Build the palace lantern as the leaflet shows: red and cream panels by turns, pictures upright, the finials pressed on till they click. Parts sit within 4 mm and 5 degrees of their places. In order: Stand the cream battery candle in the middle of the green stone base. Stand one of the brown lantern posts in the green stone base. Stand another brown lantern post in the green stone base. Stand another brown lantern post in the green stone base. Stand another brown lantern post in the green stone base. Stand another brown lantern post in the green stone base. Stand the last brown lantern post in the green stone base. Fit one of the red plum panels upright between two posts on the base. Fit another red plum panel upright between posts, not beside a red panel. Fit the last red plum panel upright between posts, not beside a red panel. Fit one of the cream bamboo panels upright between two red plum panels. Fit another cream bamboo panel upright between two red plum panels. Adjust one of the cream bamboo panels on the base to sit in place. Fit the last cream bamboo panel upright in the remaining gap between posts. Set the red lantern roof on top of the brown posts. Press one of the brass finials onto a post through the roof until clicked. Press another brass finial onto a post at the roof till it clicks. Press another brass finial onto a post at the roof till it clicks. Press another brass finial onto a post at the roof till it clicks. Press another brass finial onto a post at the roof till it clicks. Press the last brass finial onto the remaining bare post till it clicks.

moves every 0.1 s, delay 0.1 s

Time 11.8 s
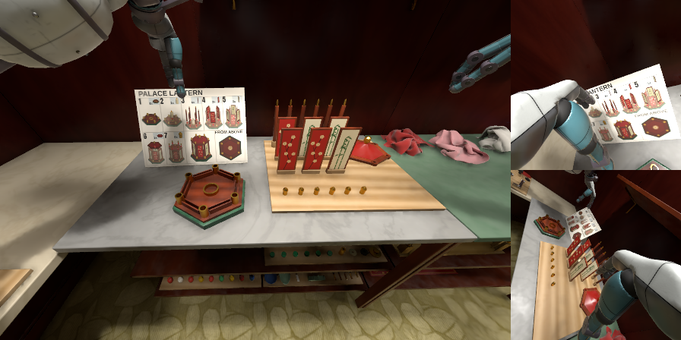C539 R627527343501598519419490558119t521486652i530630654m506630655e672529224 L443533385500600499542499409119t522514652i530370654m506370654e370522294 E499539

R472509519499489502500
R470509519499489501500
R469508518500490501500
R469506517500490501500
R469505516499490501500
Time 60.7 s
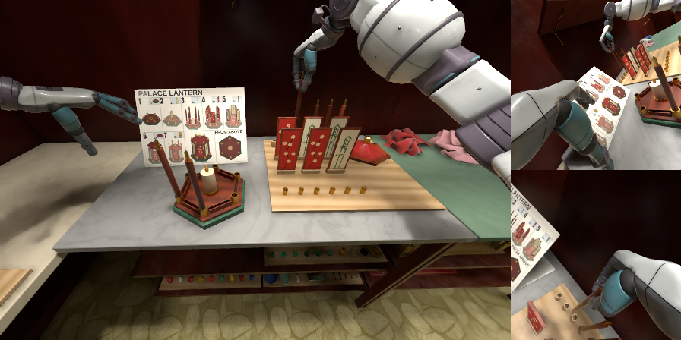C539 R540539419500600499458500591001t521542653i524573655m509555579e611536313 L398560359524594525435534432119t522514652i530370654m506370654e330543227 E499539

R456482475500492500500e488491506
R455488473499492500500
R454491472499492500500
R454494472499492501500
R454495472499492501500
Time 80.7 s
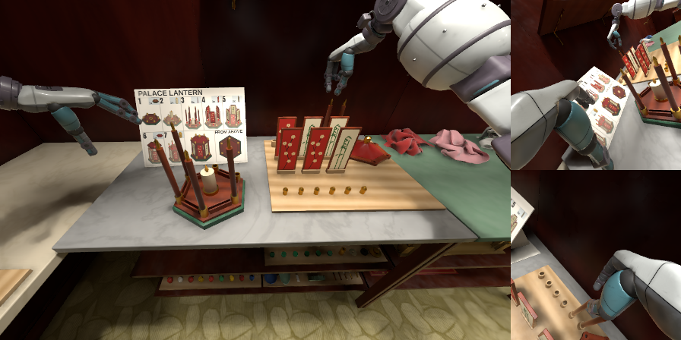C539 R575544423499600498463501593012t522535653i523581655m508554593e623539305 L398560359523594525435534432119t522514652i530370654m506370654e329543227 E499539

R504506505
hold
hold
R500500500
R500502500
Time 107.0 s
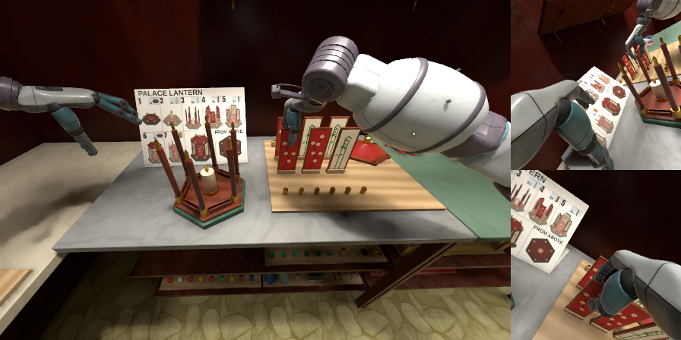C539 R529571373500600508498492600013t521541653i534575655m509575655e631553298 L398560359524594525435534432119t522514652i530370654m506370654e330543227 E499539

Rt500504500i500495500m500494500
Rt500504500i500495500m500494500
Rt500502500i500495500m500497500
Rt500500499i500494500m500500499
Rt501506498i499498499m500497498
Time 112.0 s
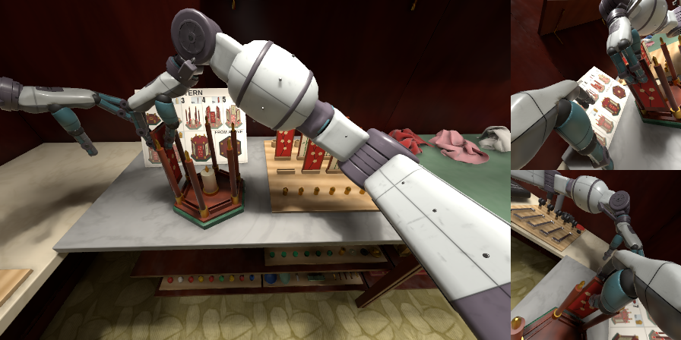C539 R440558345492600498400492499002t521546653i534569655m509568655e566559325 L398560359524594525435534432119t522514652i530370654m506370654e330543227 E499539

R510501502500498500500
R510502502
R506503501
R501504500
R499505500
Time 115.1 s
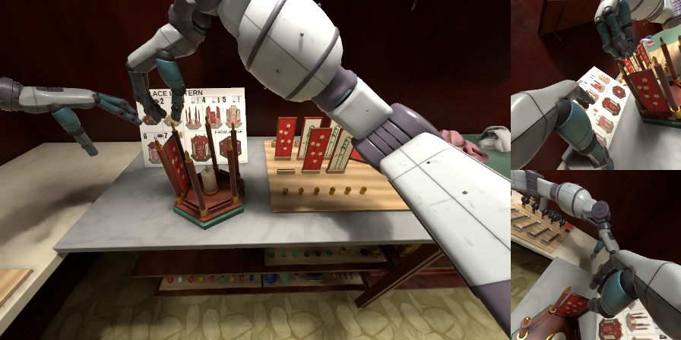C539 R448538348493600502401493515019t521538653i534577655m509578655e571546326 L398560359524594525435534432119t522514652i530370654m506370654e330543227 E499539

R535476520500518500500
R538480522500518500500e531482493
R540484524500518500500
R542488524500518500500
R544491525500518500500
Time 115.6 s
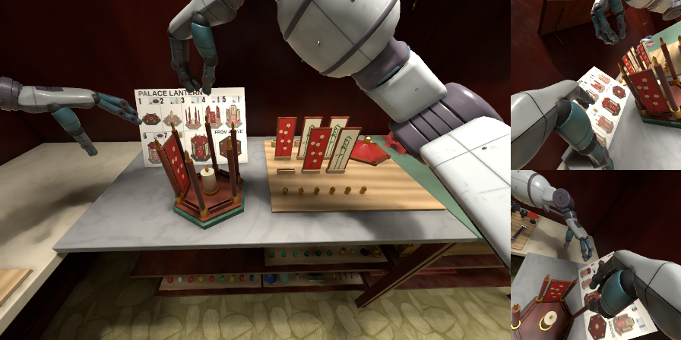C539 R468526360493600504412492548019t521538653i534577655m509578655e586537323 L398560359524594525435534432119t522514652i530370654m506370654e330543227 E499539

R544495526500519500500
R545499527500519499500
R544503526501518499500
R544506526501518499500e527498488
R543508526500518500500e525498488
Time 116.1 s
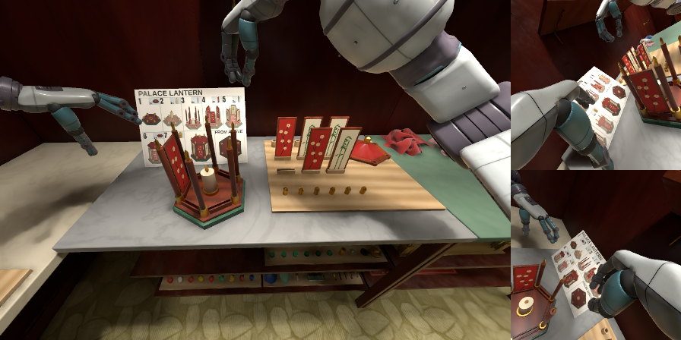C539 R493525374495600506434492575019t521538653i534577655m509578655e601535318 L398560359524594525435534432119t522514652i530370654m506370654e330543227 E499539

R542511526500518500500
R540515525500518499500
R538519523500519499500
R536521522500519500500
R532525519501518500500
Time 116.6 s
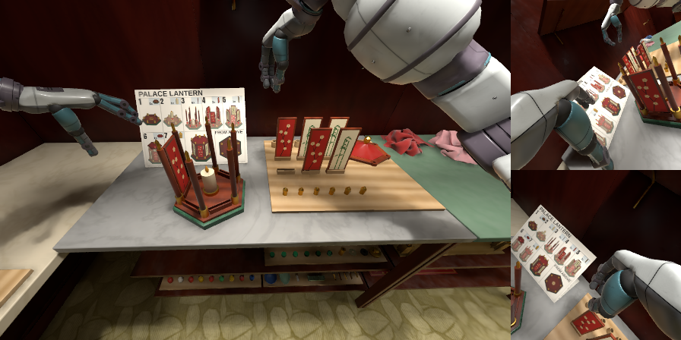C539 R515533388497600506464493593019t521538653i534577655m509578655e613538312 L398561359524594525435534432119t522514652i530370654m506370654e330543227 E499539

R528529517500518499500e512508493
R522534514500517499500e510510494
R517536511500516499500e506513496
R509532507500511500500e504513497
R504523503501506500500
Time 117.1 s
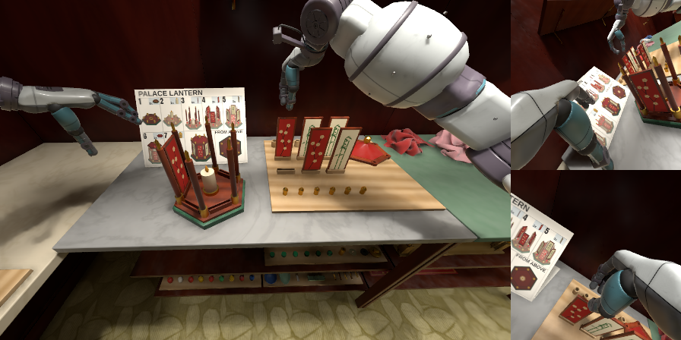C539 R528550396499600507495493600019t521538653i534577655m509578655e619544308 L398560359524594525435534432119t522514652i530370654m506370654e330543227 E499539

R501512500
R500504499
hold
hold
R500506501
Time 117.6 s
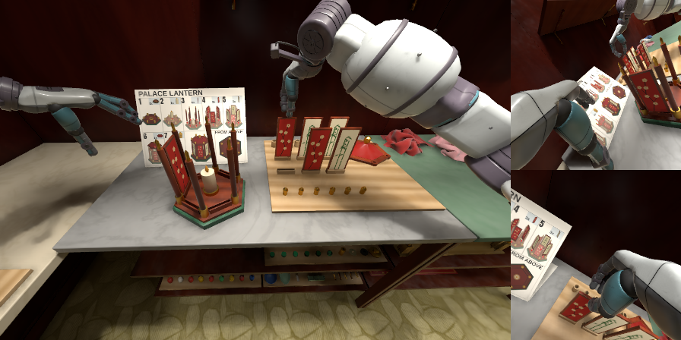C539 R529554396499600508498492600019t521538653i534577655m509578655e620546307 L398560359524594525435534432119t522514652i530370654m506370654e330543227 E499539

R500513501
R500521500499500500500
R499525500
R499528500
R499527500500500499500t500503500i500498500m500497500
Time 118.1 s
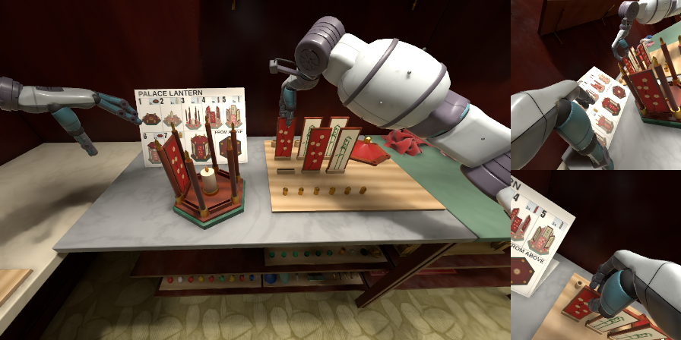C539 R528564396499600507498493600019t521538653i534577655m509578655e620551307 L398560359524594525435534432119t522514652i530370654m506370654e330543227 E499539

R499521500t500507500i500495500m500494500e502506498
R499514500i500495500
R500506500t500506500i500494500m500494500
Rt500505500i500494500m500494500
Rt500505500i500494500m500494500
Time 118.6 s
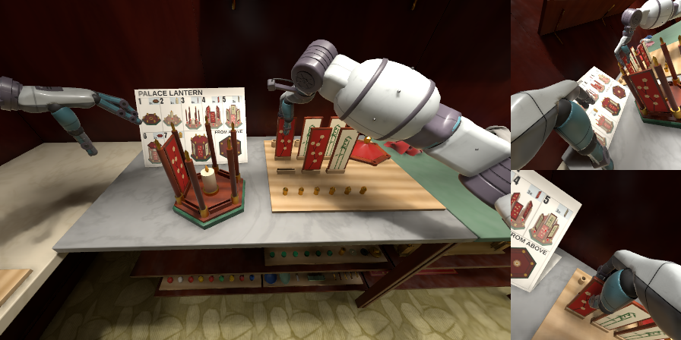C539 R528572396500600507498493600006t521545654i534571655m509571655e621555305 L398560359524594525435534432119t522514652i530370654m506370654e330543227 E499539

Rt500503499i499498499m500498499
Rt501508497i499498498m499497497
Rt501513496i498496498m499495497
Rt502513495i499495498m499494497
R500500500i499494498
hold
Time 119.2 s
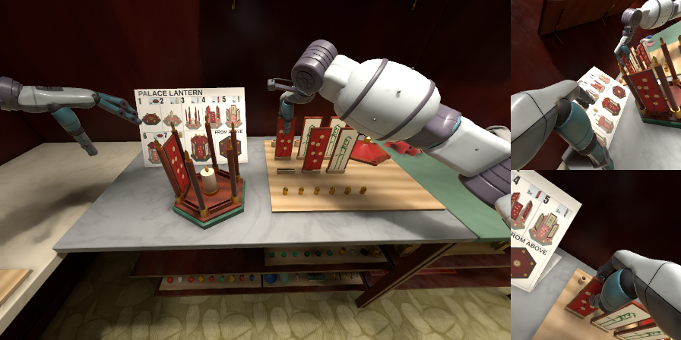C539 R528572396500600507498493600002t521547653i534570655m509570655e621555305 L398560359524594525435534432119t522514652i530370654m506370654e330543227 E499539

hold
R500490500
R500478500
R499466497
R498460493500499500500
R495457483500496500500e501478501
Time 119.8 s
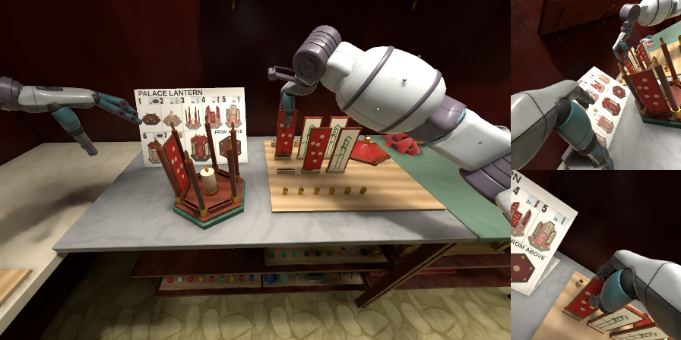C539 R528564396500600507498493600002t521547653i534569654m509569655e620551306 L398560359524594525435534432119t522514652i530370654m506370654e330543227 E499539

R491458472500494500500
R489461463500493500500
R486467457499493500500
R485471454499493500500e503485498
R484475453499493500500e503485498
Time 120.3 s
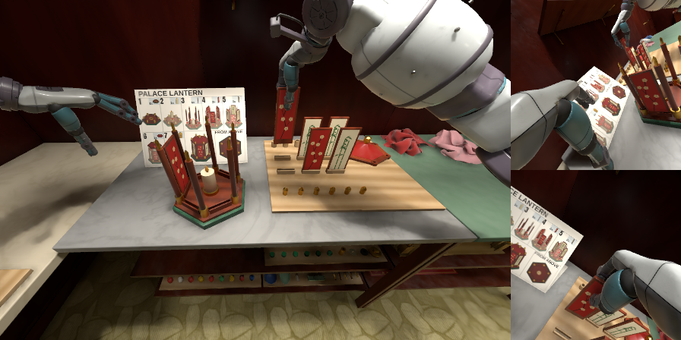C539 R523543380499600508488492599002t521547653i534569654m509569655e621542307 L398560359524594525435534432119t522514652i530370654m506370654e330543227 E499539

R484477451499493500500e499486500
R483481450499494499500e497488502
R480485451499495500500t501512496e493488504
R476488451499495500500e495479502
R472492452499495500500e493473502
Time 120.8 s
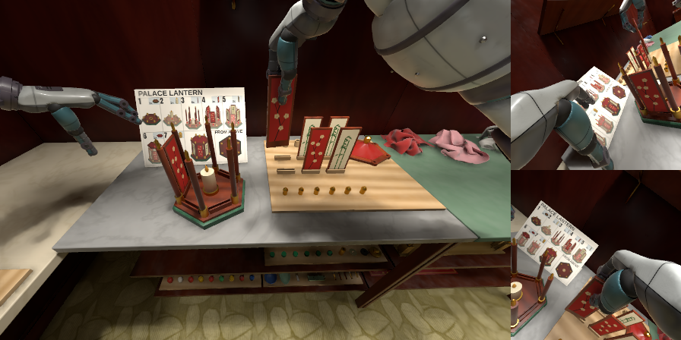C539 R514531354498600508476492597002t521547653i534569654m509569655e621535307 L398560359524594525435534432119t522514652i530370654m506370654e330543227 E499539

R469495453499495500500e487474505
R465501456498495500500e485471505 Le500500501
R462506460498494500500e479474508
R459511465499493500500
R458518470499493500500
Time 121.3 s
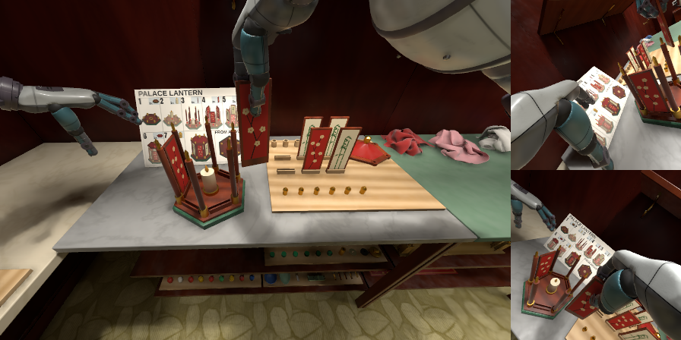C539 R497530329498600507467493594002t521547653i534569654m509569655e614520309 L398560359524594525435534432119t522514652i530370654m506370654e330543227 E499539

R462528481499492500500
R467538491499491500500
R477544503500492501500e491527508
R486544510500493501500
R494536510500495501500
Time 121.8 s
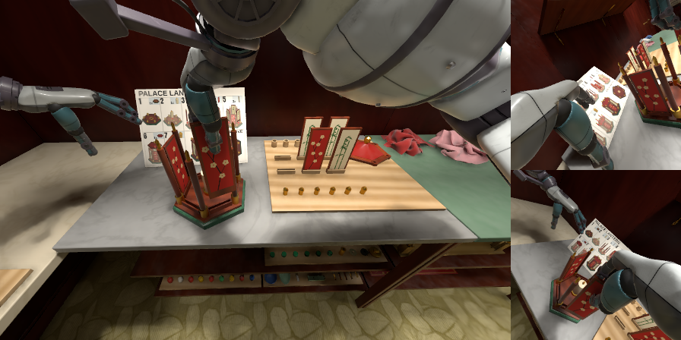C539 R478546321498600506454494588002t521547653i534569654m509569655e601527317 L398560359524594525435534432119t522514652i530370654m506370654e330543227 E499539

R498526506500497501500
R500513502
hold
hold
R500500501
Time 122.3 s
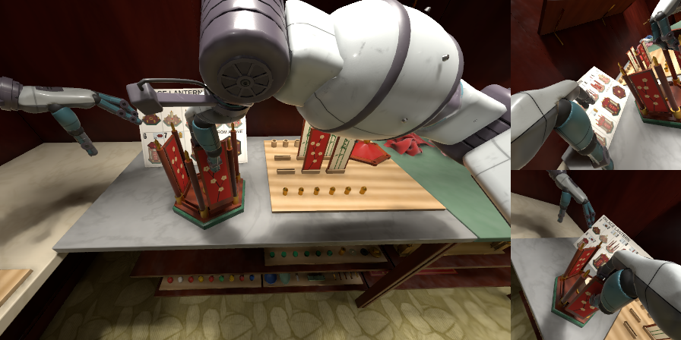C539 R476558324497600506449493586002t521547653i534569654m509569655e602536317 L398560359524594525435534432119t522514652i530370654m506370654e330543227 E499539

hold
hold
R498500503
R497501506
R496502507
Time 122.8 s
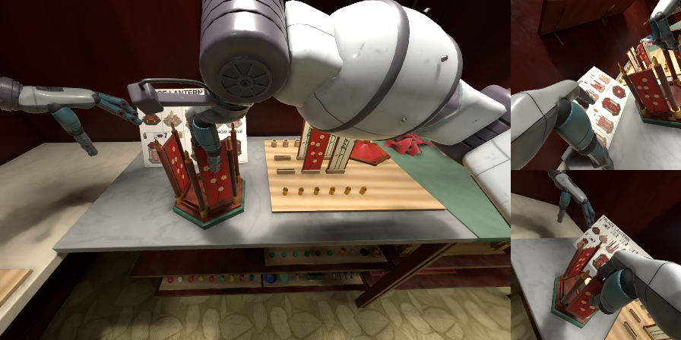C539 R476558324497600506449493586002t521547653i534569654m509569655e602536317 L398560359524594525435534432119t522514652i530370654m506370654e330543227 E499539

R495501507t500511497i499494498
R495501507
R496501506
R498503504
R499504502
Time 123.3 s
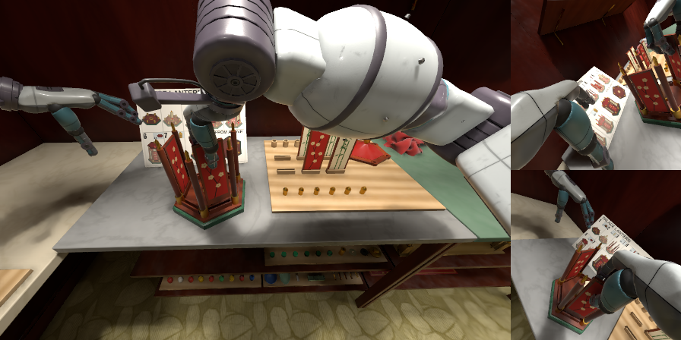C539 R474559328497600506449493586002t521546653i534569654m509569655e600537318 L398560359524594525435534432119t522514652i530370654m506370654e330543227 E499539

R500506500
R500507499
R500507500
R500507500e502500499
R500507500
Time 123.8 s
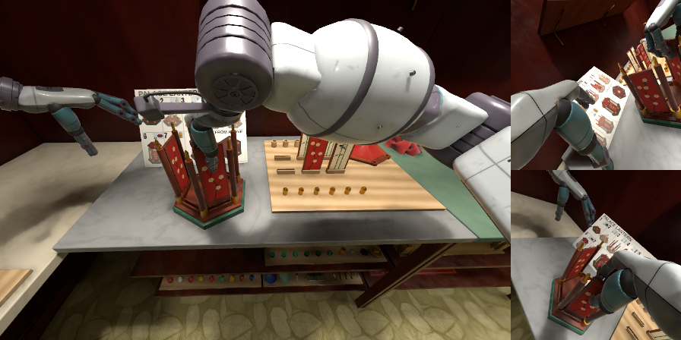C539 R473562329497600506449493586002t521546653i534569654m509569655e600539318 L398560359524594525435534432119t522514652i530370654m506370654e330543227 E499539

R500506500
hold
hold
hold
hold
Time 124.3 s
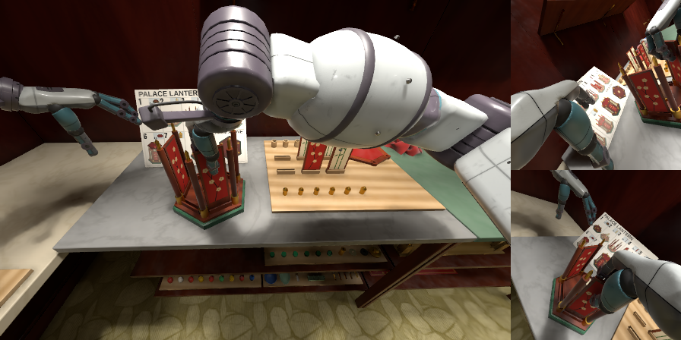C539 R473564329497600506449493586002t520547653i534569654m509569655e600539318 L398560359524594525435534432119t522514652i530370654m506370654e330543227 E499539

R501496500
R501491500t502512496
R500488500
R499488500
hold
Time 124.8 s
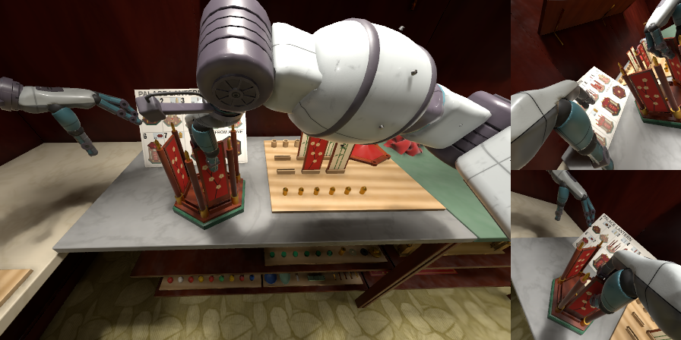C539 R474561329497600506449493586002t520547653i534569654m509569655e600538318 L398560359524594525435534432119t522514652i530370654m506370654e330543227 E499539

R500497500
hold
hold
R501501499
R501502497
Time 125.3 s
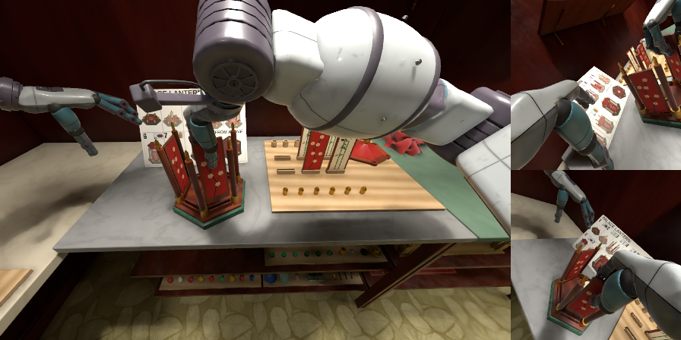C539 R473559329497600506449493586002t520547653i534569654m509569655e600537318 L398560359524594525435534432119t522514652i530370654m506370654e330543227 E499539

R500503498t503512497
R500504499
R500506500
R500508500
R500508500
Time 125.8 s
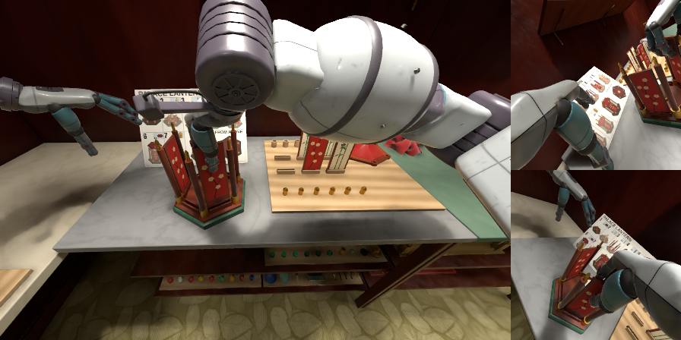C539 R474562328497600506449493586002t520547653i534569654m509569655e600538318 L398560359524594525435534432119t522514652i530370654m506370654e330543227 E499539

R500507500
R500506500
R500506500
hold
hold
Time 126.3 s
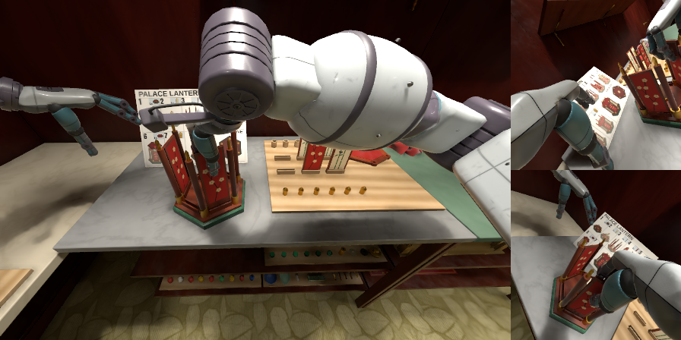C539 R474565328497600506449493586002t521547653i534569654m509569655e600540318 L398560359524594525435534432119t522514652i530370654m506370654e330543227 E499539

hold
hold
R500497500
R500491500
R500487501e500489500
R500488500
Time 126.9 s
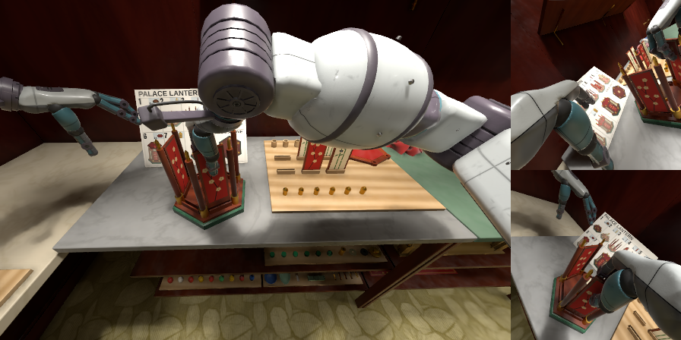C539 R474563328497600506449493586002t521547654i534569654m509569655e600540318 L398560359524594525435534432119t522514652i530370654m506370654e330543227 E499539

R500493499
hold
hold
hold
R501501499
R502502498
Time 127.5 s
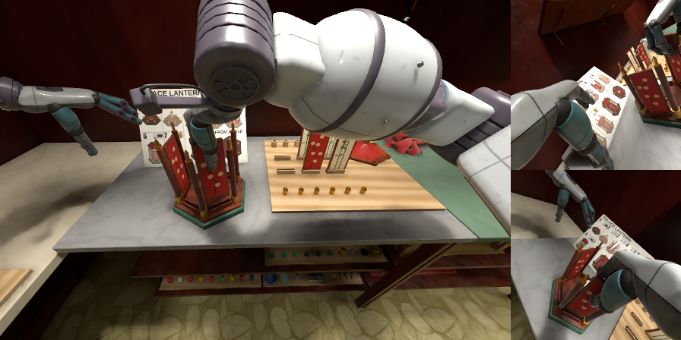C539 R474560328497600506449493586002t521547654i534569654m509569655e600537318 L398560359524594525435534432119t522514652i530370654m506370654e330543227 E499539

R502503498
R500504499
R500506500
R500507500
R500507500
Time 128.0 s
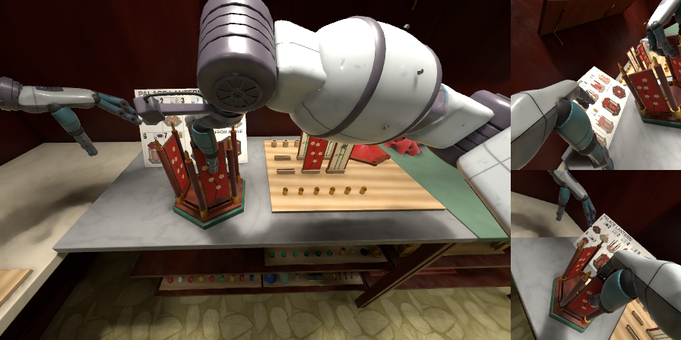C539 R474562327497600506449493586002t521547654i534569654m509569655e601538318 L398560359524594525435534432119t522514652i530370654m506370654e330543227 E499539

R500507500
R500507500
R500506500
hold
R500501500
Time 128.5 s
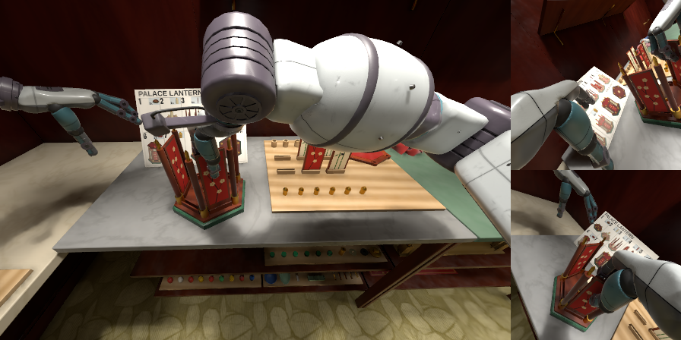C539 R474566327497600506449493586002t521547654i534569654m509569655e601541318 L398560359524594525435534432119t522514652i530370654m506370654e330543227 E499539

hold
hold
R500504500
R499508500t501509497i499495498m500496498
R499508501499500499500t500503499i500498499m500499499
R500506501t500499500i500501500m500501500
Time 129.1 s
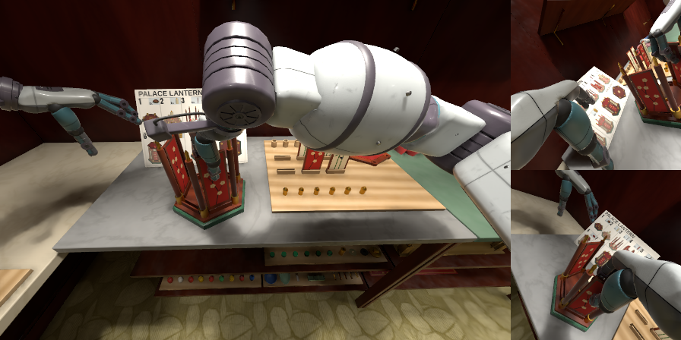C539 R474568327497600506449493586002t521546654i534569654m509569655e601542318 L398560359524594525435534432119t522514652i530370654m506370654e330543227 E499539

R500503500
Rt500499500i500501500m500501500
Ri500501500m500501500
R500498500t500499500i500501500m500501500
R500490500t500495500i500505500m500504500
